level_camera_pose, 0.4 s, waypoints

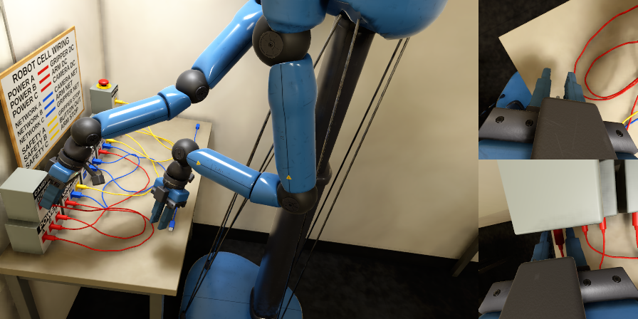R -404 721 709, -42 86 -29, 4 34 94, 24. L -117 774 725, -25 91 -32, -78 0 63, 24. Base. Camera 1711, 9 58 81, 99 -15 0
R399680427458586471504534594024 L471694431475591468422500563024 B500500500

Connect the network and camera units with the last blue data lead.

R412670429455587478515532594024 L471694433476591467420500559024
